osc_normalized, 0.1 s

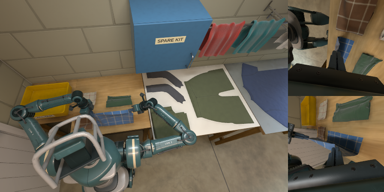R 344 -199 172, 11 72 -69, 37 -67 -64, 2. L 326 79 175, -24 -15 -96, 97 -3 -24, 2. Base. Camera -44 -245 1080, 48 -6 -87, -9 -100 2

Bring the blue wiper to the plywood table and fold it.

[-0.013, 0.002, -0.042, 0.006, 0.018, -0.001, 0.97, -0.009, -0.002, -0.041, 0.002, 0.017, 0.000, 1.00, 0.000, 0.000, 0.000]
